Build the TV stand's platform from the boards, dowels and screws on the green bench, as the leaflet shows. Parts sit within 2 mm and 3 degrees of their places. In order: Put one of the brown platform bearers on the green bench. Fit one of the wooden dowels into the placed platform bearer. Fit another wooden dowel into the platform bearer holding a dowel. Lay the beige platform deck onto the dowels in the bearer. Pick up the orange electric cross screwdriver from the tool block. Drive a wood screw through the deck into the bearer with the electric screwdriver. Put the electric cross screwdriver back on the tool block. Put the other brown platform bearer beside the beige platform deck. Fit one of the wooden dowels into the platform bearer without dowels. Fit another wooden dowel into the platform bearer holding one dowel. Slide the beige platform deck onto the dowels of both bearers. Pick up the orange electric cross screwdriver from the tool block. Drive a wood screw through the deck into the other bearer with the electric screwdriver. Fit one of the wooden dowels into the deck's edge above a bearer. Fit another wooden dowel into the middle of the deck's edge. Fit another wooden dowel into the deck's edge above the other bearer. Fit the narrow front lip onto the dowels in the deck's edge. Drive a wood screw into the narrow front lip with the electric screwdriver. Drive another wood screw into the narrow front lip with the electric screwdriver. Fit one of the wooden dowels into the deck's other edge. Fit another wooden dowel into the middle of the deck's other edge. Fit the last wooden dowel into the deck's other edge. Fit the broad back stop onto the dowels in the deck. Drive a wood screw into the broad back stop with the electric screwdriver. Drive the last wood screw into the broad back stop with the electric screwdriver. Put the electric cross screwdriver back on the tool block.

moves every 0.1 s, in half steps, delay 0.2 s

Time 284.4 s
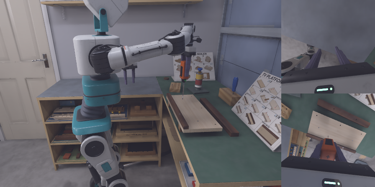C521 R567572512499600500526500403042e537518445 L476613603500600500585500553060e404529616

R465492517
R443492528
R432496535
R442500531
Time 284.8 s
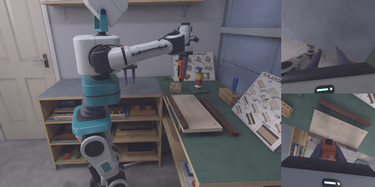C521 R562571514499600500526500403042e536518446 L476613603500600500585500553060e404529616

R460502521
R479502510
hold
hold
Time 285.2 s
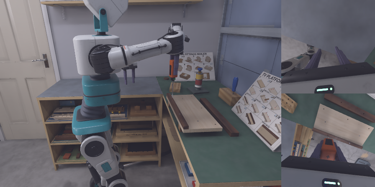C521 R551572520499600499526500404042e536518448 L476613603500600500585500553060e404529616

hold
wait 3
R503508500
R506518500
R504520502
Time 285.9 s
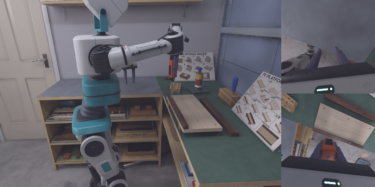C521 R551572520499600500526500403042e536518448 L476613603500600500585500553060e404529616

R503516500
R500514500
R500516500
R500518500
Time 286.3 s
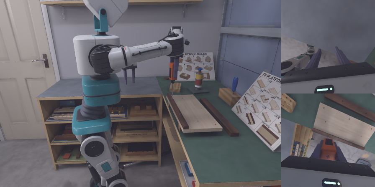C521 R551577520499600500526500403042e536520448 L476613603500600500585500553060e404529616

R499518498
hold
R500500500
hold
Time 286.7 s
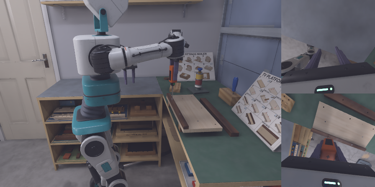C521 R551581520499600500526500403042e536522448 L476613603500600500585500553060e404529616

hold
R500502500
R500506500
R500508500
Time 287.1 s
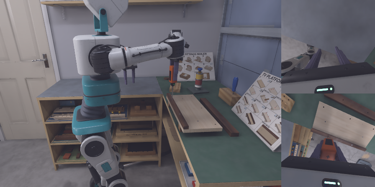C521 R551581520499600500526500403042e536522448 L476613603500600500585500553060e404529616

R500510500
R500514500
R499516498
R499518498
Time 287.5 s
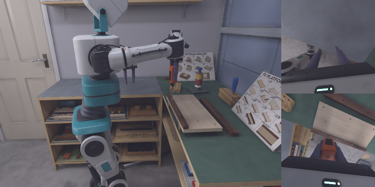C521 R551581521499600500526500404042e537523448 L476613603500600500585500553060e404529616

R502520499
hold
R500520500
R500520500
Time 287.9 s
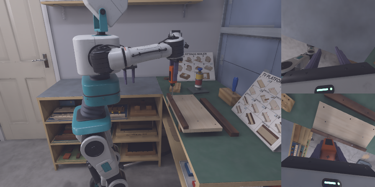C521 R551581520499600500527500404042e537523448 L476613603500600500585500553060e404529616

hold
R500520500
hold
hold
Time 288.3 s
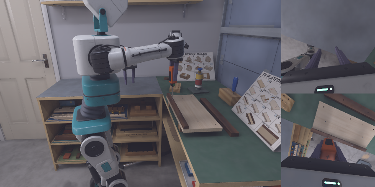C521 R551582520499600500527500404042e537523448 L476613603500600500585500553060e404529616

R502520499
hold
hold
hold
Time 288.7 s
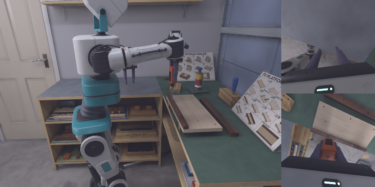C521 R551582520499600500527500404042e537523448 L476613603500600500585500553060e404529616

R500518500
R500518500
hold
R500518500
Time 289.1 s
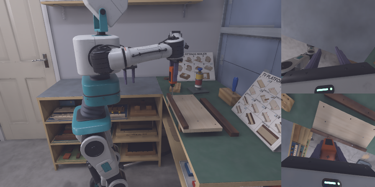C521 R551582520499600500527500404042e537523448 L476613603500600500585500553060e404529616

hold
R500520500
hold
hold
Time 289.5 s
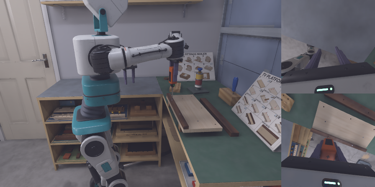C521 R551582520499600500527500404042e537523448 L476613603500600500585500553060e404529616

hold
hold
R502520499
hold
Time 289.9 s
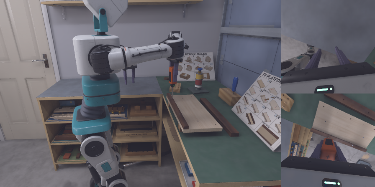C521 R551583520499600500527500404042e537523448 L476613603500600500585500553060e404529616

hold
R500520500
hold
hold
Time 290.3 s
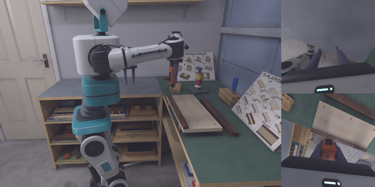C521 R551583520499600500527500404042e537524448 L476613603500600500585500553060e404529616

hold
R500520500
hold
hold
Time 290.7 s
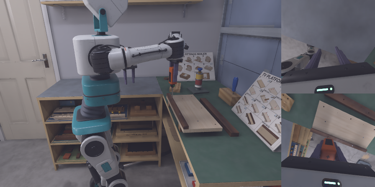C521 R551583520499600500527500404042e537524448 L476613603500600500585500553060e404529616

R502520499
hold
R500522500
hold
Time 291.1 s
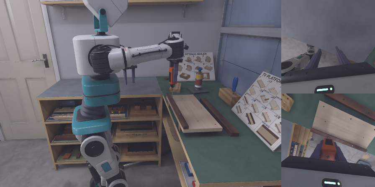C521 R551583520499600500527500404042e537524448 L476613603500600500585500553060e404529616

hold
R503522500
hold
hold
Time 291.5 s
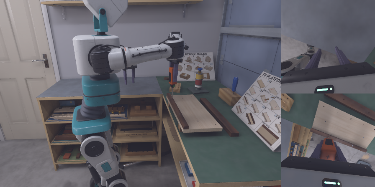C521 R551583520499600500527500404042e537524448 L476613603500600500585500553060e404529616

R500522500
hold
hold
R502522499
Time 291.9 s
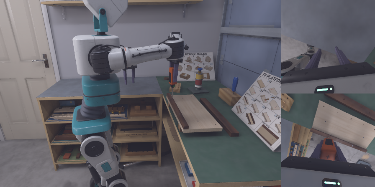C521 R551584520499600499527500404042e537524448 L476613603500600500585500553060e404529616

hold
hold
R500522500
R500524500
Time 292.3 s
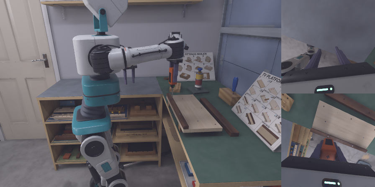C521 R551584520499600500527500404042e537524448 L476613603500600500585500553060e404529616

hold
hold
hold
hold
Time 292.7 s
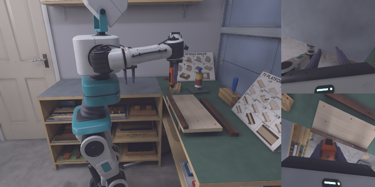C521 R551584520499600500527500404042e537524448 L476613603500600500585500553060e404529616

R502524499
hold
hold
R500524500
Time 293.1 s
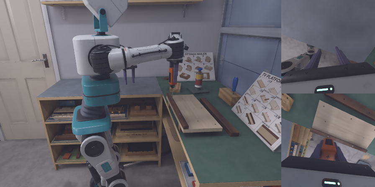C521 R551584520499600500528500404042e537524448 L476613603500600500585500553060e404529616

hold
R500524500
hold
R502524499
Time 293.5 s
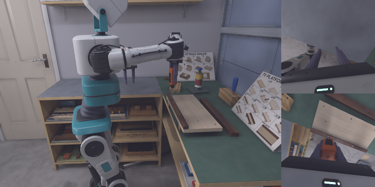C521 R551584520499600500527500404042e537524448 L476613603500600500585500553060e404529616

R502526499
hold
hold
hold
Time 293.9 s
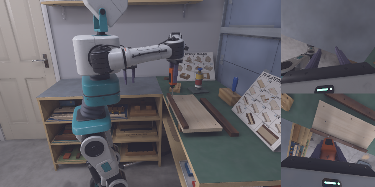C521 R551584520499600500528500404042e537524448 L476613603500600500585500553060e404529616

hold
R500526500
R500528500
hold
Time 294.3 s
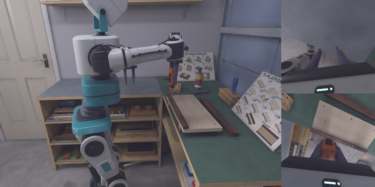C521 R551585520499600500528500404042e537524448 L476613603500600500585500553060e404529616

hold
hold
hold
hold
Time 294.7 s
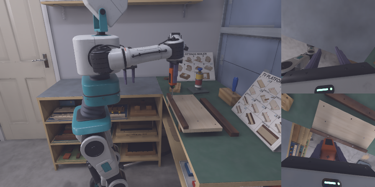C521 R551585520499600500528500404042e537525448 L476613603500600500585500553060e404529616

hold
hold
hold
hold
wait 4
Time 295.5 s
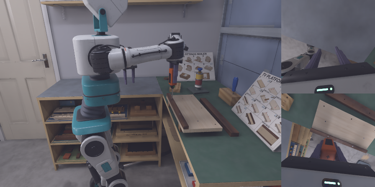C521 R551585520500600499528500404042e537525448 L476613603500600500585500553060e404529616

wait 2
R502512499
R502498499
R500480497
R498464489
R493464456
R487478421
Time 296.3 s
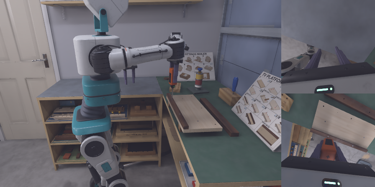C521 R551583520499600500526500403042e537524447 L476613603500600500585500553060e404529616

R486488401
R484490392
R484492392
R484492392
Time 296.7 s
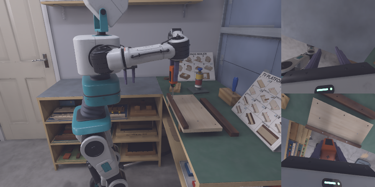C521 R549578506499600500526500403042e539522432 L476613603500600500585500553060e404529616

R483494391
R483496391
R483496391
R483496391
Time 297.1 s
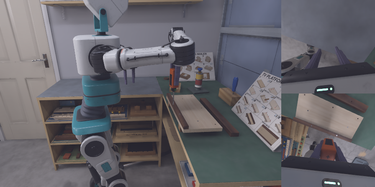C521 R546577482499600500526500403042e537523409 L476613603500600500585500553060e404529616

R483498391
R484500392
R484500392
R483502391
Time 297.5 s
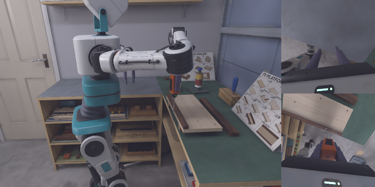C521 R542576459499600500526500403042e528525387 L476613603500600500585500553060e404529616

R483502391
R484504392
R485504394
R484504395
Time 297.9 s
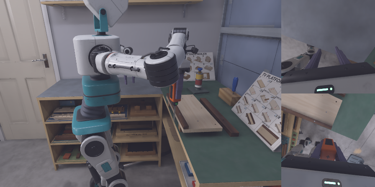C521 R539577435499600500526501404042e512528368 L476613603500600500585500553060e404529616

R484506398
R486506407
R490504430
R493502456
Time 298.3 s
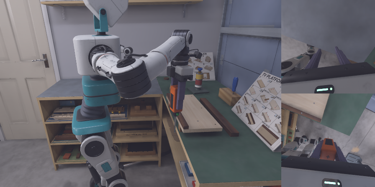C521 R536578412499600500526501404042e491530355 L476613603500600500585500553060e404529616

R497500479
hold
R500498500
hold
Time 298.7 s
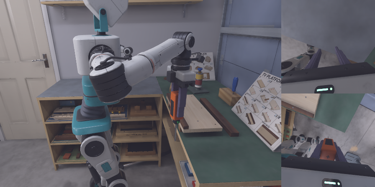C521 R534579401499600500526500404042e481530352 L476613603500600500585500553060e404529616

hold
B504500493
B511500480
B518499465
R502500499 L504502499 B524499452
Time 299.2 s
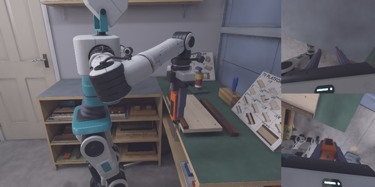C521 R534579401499600500526500403042e481530352 L477613603500600500585500552060e405529617

B529499441
B533498434
R500498500 B536497430
L502498499 B536497428
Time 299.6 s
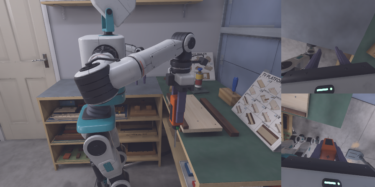C521 R531579390499600500512500401042e472530348 L503613597500600500592500540060e434529621

B535498429
B533498434
B529499441
B524499451
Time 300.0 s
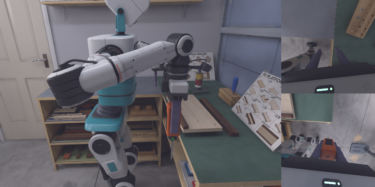C521 R525579373499600500490500400042e458530346 L542613582500600500598500519060e479530621

L498500501 B518499464
R500498500 L497500503 B511499478
hold
R500496503 L497500503
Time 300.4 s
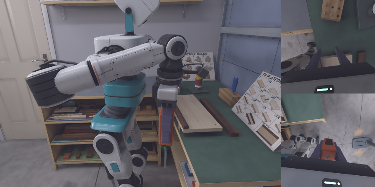C521 R518579363499600500475500403042e448530346 L567613567500600500600500504060e511530614

R500496503
hold
hold
hold
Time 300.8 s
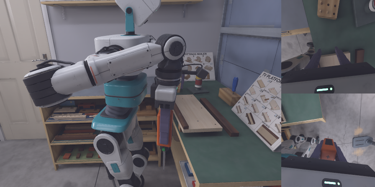C521 R517579362499600500474500403042e447530346 L568613566500600500600500503060e513529614

hold
L503496519500500500495
L506492540500500500484
L509490566
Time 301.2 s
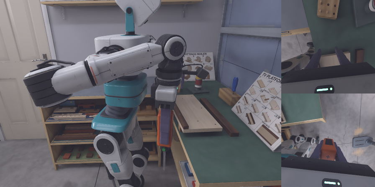C521 R517579362499600500474500403042e447530346 L569613566500600500600500503060e513529614

L513492586500500500472
L515498600
L515508603500500500485
L513524597
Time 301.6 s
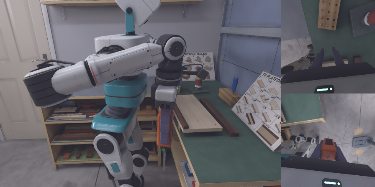C521 R517579362499600500474500403042e447530346 L571611581500600500600500503032e507527614

L513536586502500499496
L509534563
L506524540
L503512519
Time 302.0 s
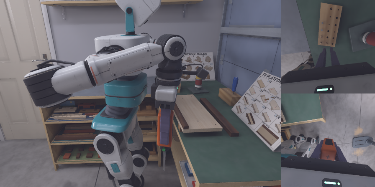C521 R517579362499600500474500403042e447530346 L574617602500600500600500503017e504525615

hold
hold
L500500500
hold
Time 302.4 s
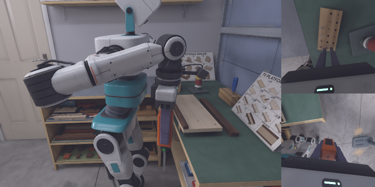C521 R517579362499600500474500403042e447530346 L574619605500600500600500503017e505525615

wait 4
L498500501
hold
hold
hold
L493514501
L486526502
L489528502e498510501
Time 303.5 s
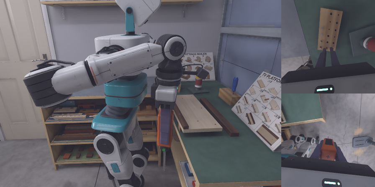C521 R517579362499600500474500403042e447530346 L574619605500600500600500503017e504525615

L496524501e503510500
L503516500
hold
L500500500
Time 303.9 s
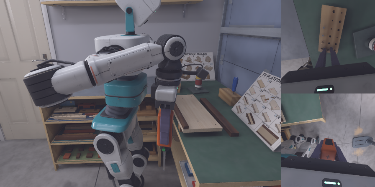C521 R517579362499600500474500403042e447530346 L572625605500600500600500503017e504526615

L498500501500500500482
hold
L500500500
hold
hold
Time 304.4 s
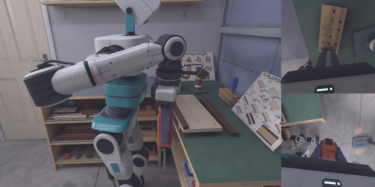C521 R517579362499600500474500403042e447531346 L572625605500600500600500503017e505526615

hold
hold
hold
L500484500
L500468497
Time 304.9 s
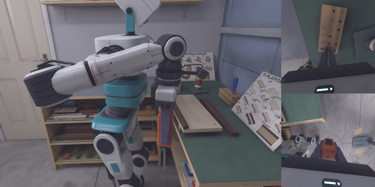C521 R517579362499600500474500403042e447531346 L572625605500600500600500503006e505526615

L503458482
L506458458
L511466430
L515478408
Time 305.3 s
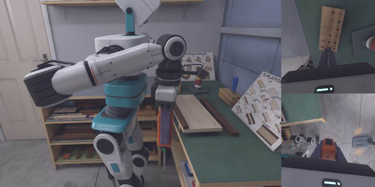C521 R517579362499600500474500403042e447531346 L572619604500600500600500503006e503525615

L516484396
L516486393
L516488393
L516490396
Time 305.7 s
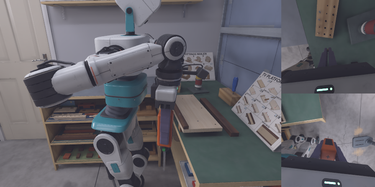C521 R517579362499600500474500403042e447531346 L575614585500600501600500503006e509527614

L516490396
L516490396
L515494395e581528465
L516496393e583522458
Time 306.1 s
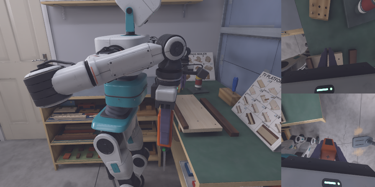C521 R517579362499600500474500403042e447531346 L579611562500600501600500503006e523533611

L516496393
L515498395
L515498395
L516500396497500500500
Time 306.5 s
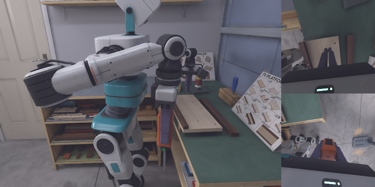C521 R517579362499600500474500403042e447530346 L583610539500600501600500503006e541539601

L518500395
L516500393
L515502395
L516504396e551504406
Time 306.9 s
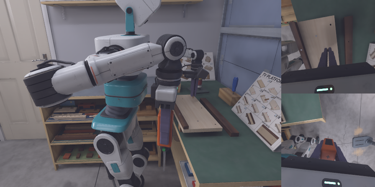C521 R517579362499600500474500403042e447530346 L586610516499600500600501503006e558544586

L516504396e544502404
L515502395
L515504395
L518504395
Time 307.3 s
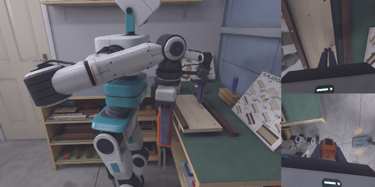C521 R517579362499600500474500403042e447531346 L590610493499600500600501503006e569546565

L518506395
L516506396
L515506400
L514506409
